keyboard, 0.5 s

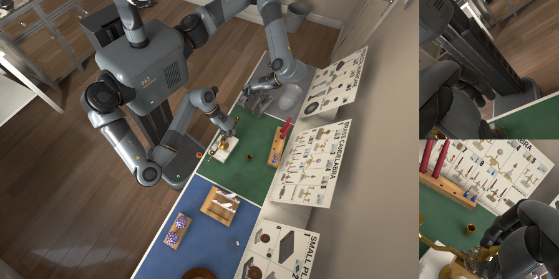R 75 801 452, 2 100 1, 85 -1 -52, 19, tips 16 28 124, 25 63 126, 6 64 124, -13 42 56. L 208 727 602, 0 100 2, 96 1 -28, 45, tips 17 -16 124, 26 -77 125, 6 -78 125, -13 -40 67. Base. Camera 996, 0 89 45, 100 0 0

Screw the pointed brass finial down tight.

R> f1 s1 q38 j1 z3 thumb -3 -16 4 index 1 11 2 middle 0 8 2 ring 0 0 -1
